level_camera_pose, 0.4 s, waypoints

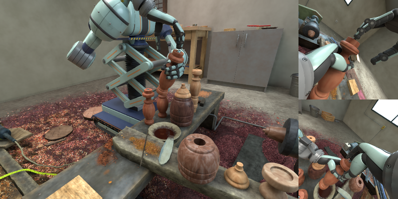R 76 27 610, 13 99 6, 98 -12 -15, 61, tips 13 7 126, 23 82 128, 3 85 126, -15 91 124. L 60 117 589, -71 17 -68, -70 -3 72, 0, tips 24 -43 124, 22 -58 123, 5 -51 116, -13 -60 121. Camera 722, -1 38 93, 100 3 0
R519507403513599506598488485061t500500500i500500500m500500500r500500500 L515529397429517432430497572000t500500500i500500500m500500500r500500500

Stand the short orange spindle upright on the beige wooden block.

R521504401508599508597494477091t502487498i497518497m501515499r502509498 L514529397429519432430498572001t488485494i499506498m500502499r501506498
